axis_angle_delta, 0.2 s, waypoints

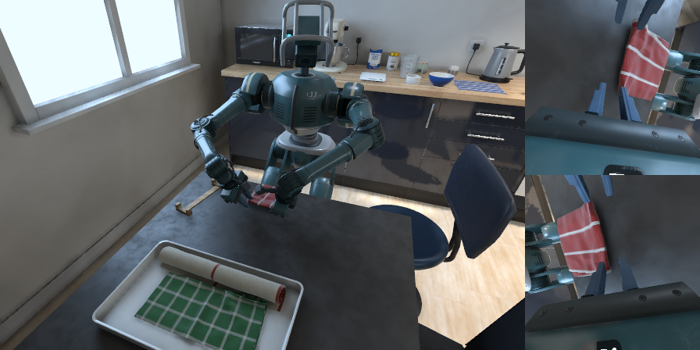R 479 -63 38, -41 31 -86, 90 0 -44, 24. L 481 56 39, -41 -32 -86, -90 -1 43, 24. Base. Camera 1261 316 705, -78 -32 -54, -38 93 0

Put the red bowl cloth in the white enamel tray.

right position: -1.0 -1.9 2.7; rotation: -0.35 -0.93 0.08 12.2
left position: -1.0 1.9 2.7; rotation: 0.37 -0.93 -0.08 12.6
